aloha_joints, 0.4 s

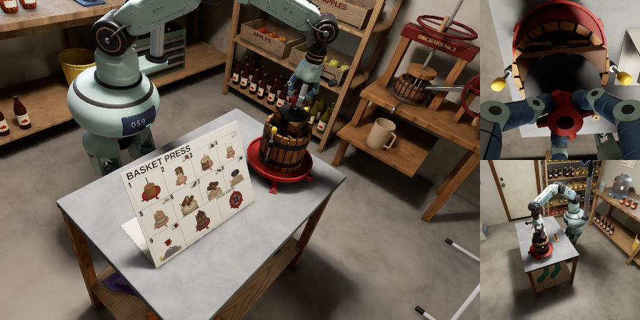R joints -32 45 58 -2 75 156, 534 338 1061, -4 -2 -100, -54 -84 4, 25, tips 0 -15 145, 19 10 146, -22 12 147. Torso joints 314. Base. Camera 960 -598 1634, -41 63 -66, 75 65 15
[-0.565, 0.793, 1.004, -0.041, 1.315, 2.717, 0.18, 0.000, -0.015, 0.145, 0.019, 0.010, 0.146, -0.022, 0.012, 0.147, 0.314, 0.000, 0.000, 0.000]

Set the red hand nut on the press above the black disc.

[-0.562, 0.792, 1.006, -0.045, 1.312, 2.837, 0.09, 0.000, -0.016, 0.145, 0.019, 0.011, 0.146, -0.023, 0.012, 0.147, 0.314, 0.000, 0.000, 0.000]
